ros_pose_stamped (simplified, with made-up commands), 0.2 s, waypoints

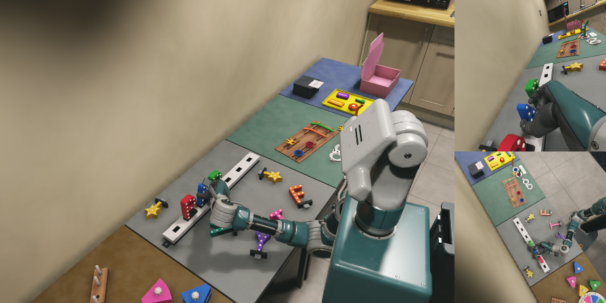R 576 -300 101, 82 -22 -53, -27 -96 -1, 24, tips 15 20 124, 15 74 126, 6 43 74, -10 41 65, -22 39 59. Base. Camera 125 501 1045, 31 -70 -64, -93 -38 -4
pose: {position: {x: 0.5765, y: -0.3004, z: 0.1014}, orientation: {x: 0.865, y: -0.122, z: 0.482, w: 0.062}}
gripper: {position: 0.0237}
thumb: {thumb_x: 0.0147, thumb_y: 0.0197, thumb_z: 0.1243}
index: {index_x: 0.0151, index_y: 0.0735, index_z: 0.1258}
middle: {middle_x: 0.0065, middle_y: 0.0432, middle_z: 0.0737}
ring: {ring_x: -0.0100, ring_y: 0.0407, ring_z: 0.0651}
little: {little_x: -0.0215, little_y: 0.0394, little_z: 0.0589}
base: {forward: 0.0000, left: 0.0000, turn_left: 0.000}

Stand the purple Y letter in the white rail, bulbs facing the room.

pose: {position: {x: 0.5669, y: -0.2975, z: 0.1006}, orientation: {x: 0.865, y: -0.122, z: 0.482, w: 0.062}}
gripper: {position: 0.0232}
thumb: {thumb_x: 0.0148, thumb_y: 0.0191, thumb_z: 0.1244}
index: {index_x: 0.0151, index_y: 0.0734, index_z: 0.1258}
middle: {middle_x: 0.0064, middle_y: 0.0435, middle_z: 0.0737}
ring: {ring_x: -0.0100, ring_y: 0.0405, ring_z: 0.0648}
little: {little_x: -0.0215, little_y: 0.0394, little_z: 0.0587}
